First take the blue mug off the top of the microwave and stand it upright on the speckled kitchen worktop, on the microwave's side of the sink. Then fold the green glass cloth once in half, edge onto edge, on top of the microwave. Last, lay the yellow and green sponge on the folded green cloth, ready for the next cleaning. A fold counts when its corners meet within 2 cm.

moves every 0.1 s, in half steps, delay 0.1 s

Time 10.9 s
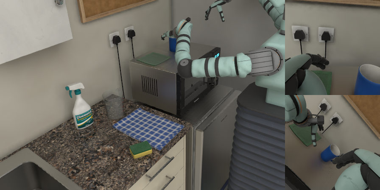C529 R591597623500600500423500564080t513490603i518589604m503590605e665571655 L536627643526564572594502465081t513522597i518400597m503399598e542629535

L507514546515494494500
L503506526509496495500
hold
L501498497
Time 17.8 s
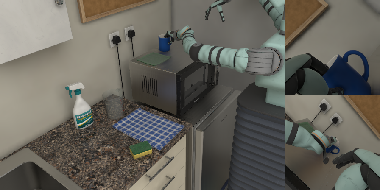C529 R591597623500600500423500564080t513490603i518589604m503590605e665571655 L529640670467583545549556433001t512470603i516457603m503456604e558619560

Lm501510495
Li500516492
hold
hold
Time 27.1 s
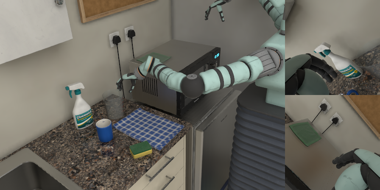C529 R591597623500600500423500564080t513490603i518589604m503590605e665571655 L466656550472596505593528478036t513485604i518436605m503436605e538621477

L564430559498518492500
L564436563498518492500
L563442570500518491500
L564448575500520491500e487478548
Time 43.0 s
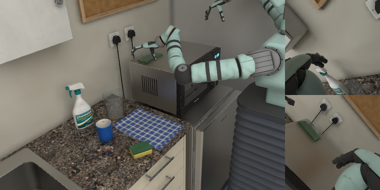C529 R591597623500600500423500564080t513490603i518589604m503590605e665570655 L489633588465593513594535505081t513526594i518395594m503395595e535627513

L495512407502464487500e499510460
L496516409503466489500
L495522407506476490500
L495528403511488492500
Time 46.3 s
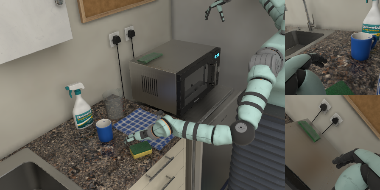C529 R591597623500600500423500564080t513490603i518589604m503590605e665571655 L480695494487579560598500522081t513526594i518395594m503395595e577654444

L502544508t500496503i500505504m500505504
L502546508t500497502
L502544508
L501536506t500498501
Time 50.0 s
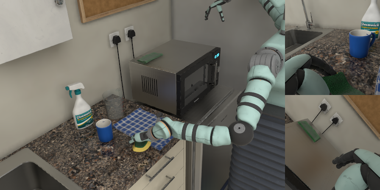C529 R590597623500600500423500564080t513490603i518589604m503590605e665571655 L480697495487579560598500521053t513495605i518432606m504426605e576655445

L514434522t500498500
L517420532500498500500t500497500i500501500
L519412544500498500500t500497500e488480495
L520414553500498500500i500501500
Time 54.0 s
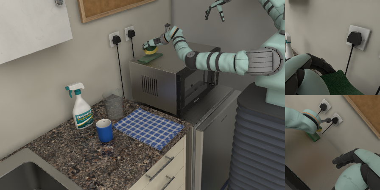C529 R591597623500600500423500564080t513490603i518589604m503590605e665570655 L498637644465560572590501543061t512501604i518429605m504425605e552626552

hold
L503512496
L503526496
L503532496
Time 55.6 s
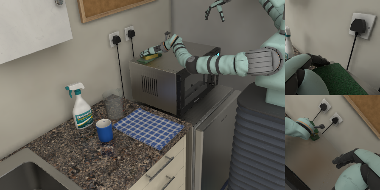C529 R591597623500600500423500564080t513490603i518589604m503590605e665570655 L498648644465560572590500543081t512518599i518403600m503403601e553632551

Lt500499501
Lt500498501
hold
L504496498
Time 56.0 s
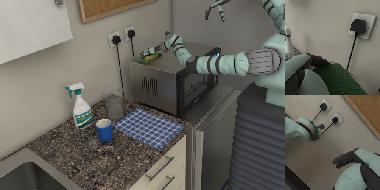C529 R591597623500600500423500564080t513490603i518589604m503590605e665570655 L498648644465560572590501543081t512518599i518405601m503405602e553632551

hold
Lt500500501
hold
hold
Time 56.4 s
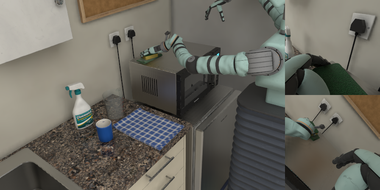C529 R591597623500600500423500564080t513490603i518589604m503590605e665570655 L498648644465560572590501543081t513517600i518405601m503405602e553632551

Lt500499500
L503486496
L503466494
L504450491e489476497
L507440487
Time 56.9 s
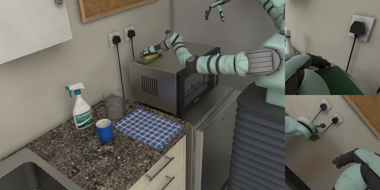C529 R591597623500600500423500564080t513490603i518589604m503590605e665570655 L498645644465560572590500543081t513516600i518405601m503405602e552631551

L512436480t500506497i500494496m500494496
L518436474t500509496i500492495m500492495
L528438464t499508495m500493495
L541438450t498504497m500496497
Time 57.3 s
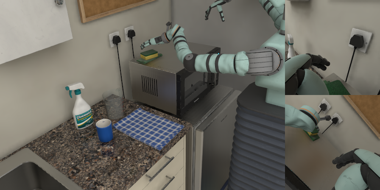C529 R591597623500600500423500564080t513490603i518589604m503590605e665571655 L500632640465560572590501543081t513520598i518401598m503401600e549627548

L546442443e495528482
L546448446t501500499e510540497
L537458455e521540509
L527470467e524532514
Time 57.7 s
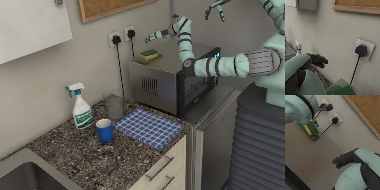C529 R591597623500600500423500564080t513490603i518589604m503590605e665571655 L510620629466560572590500543081t511524595i518397596m503397597e548633544

L518482479e518520513
hold
hold
L501496497
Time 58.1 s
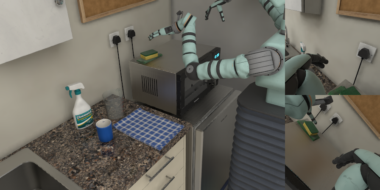C529 R591597623500600500423500564080t513490603i518589604m503590605e665571655 L514616624465560572590501543081t512524595i518397596m503397597e552638546

hold
hold
hold
hold
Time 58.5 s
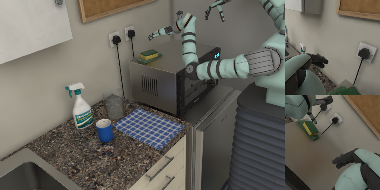C529 R591597623500600500423500564080t513490603i518589604m503590605e665570655 L513615624465560572590501543081t512524595i518397596m503397597e552638546

hold
hold
hold
hold
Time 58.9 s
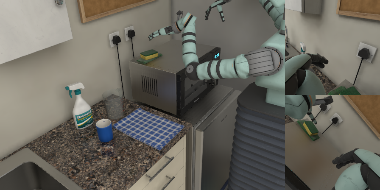C529 R591597623500600500423500564080t513490603i518589604m503590605e665570655 L513615624465560572590501543081t512524595i518397596m503397597e552638546

done
